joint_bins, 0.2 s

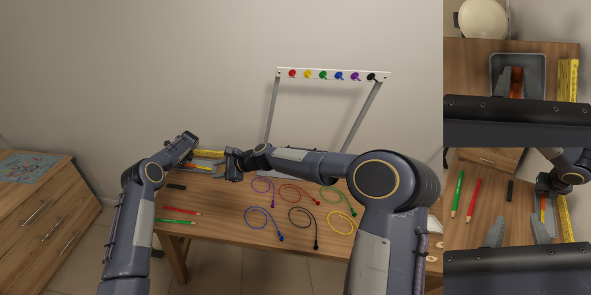R joints -15 46 8 85 37 31 61, 562 114 183, 22 76 -61, 90 7 42, 40. L joints 9 73 17 35 -64 62 -76, 742 332 24, 28 37 -89, 96 -9 26, 18. Torso joints 443. Camera 59 14 708, 77 12 -63, 15 -99 0

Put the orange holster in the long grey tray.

128 128 128 128 128 128 128 92 128 129 128 124 129 129 126 77 128
